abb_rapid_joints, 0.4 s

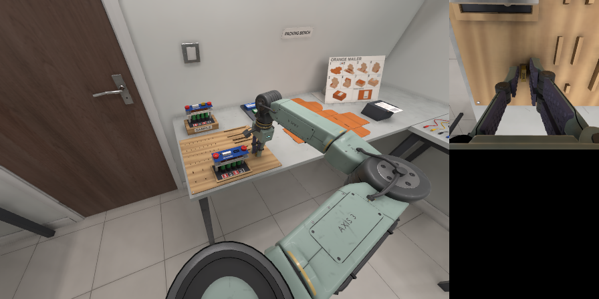R joints 61 98 -87 97 -82 92 -79, 740 -110 27, 1 0 -100, 90 43 0, 16. Torso joints 589. Base. Head 4 44. Camera 238 6 517, 72 5 -70, 7 -100 0
MoveAbsJ [61.2,98.3,-87.0,97.3,-81.7,91.6,-78.9], vmax, fine, tool0;
g_MoveTo 16.0;
Set_torso [589.3];
Set_base [0.0,0.0,0.0];
Set_head [4.3,44.1];

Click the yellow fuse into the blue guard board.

g_MoveTo 0.0;
Set_base [0.0,0.1,0.0];
Set_head [4.1,44.1];
